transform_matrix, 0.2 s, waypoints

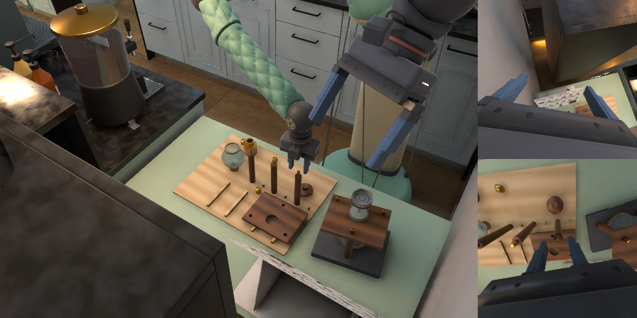R 744 13 192, -1 0 -100, -13 99 0, 39. L 1131 296 773, 56 -20 -81, -40 -91 -6, 110. Camera 1534 449 1164, -53 -46 -72, -60 80 -7
right matrix: -0.991 -0.135 -0.006 0.744 -0.135 0.991 0.000 0.013 0.006 0.001 -1.000 0.192; gripper: 0.039
left matrix: 0.727 -0.402 0.557 1.131 -0.356 -0.914 -0.195 0.296 0.587 -0.057 -0.807 0.773; gripper: 0.110

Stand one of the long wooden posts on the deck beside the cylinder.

right matrix: -0.991 -0.136 -0.004 0.745 -0.136 0.991 0.001 0.014 0.004 0.001 -1.000 0.169
left matrix: 0.727 -0.402 0.557 1.131 -0.356 -0.914 -0.195 0.296 0.588 -0.056 -0.807 0.773
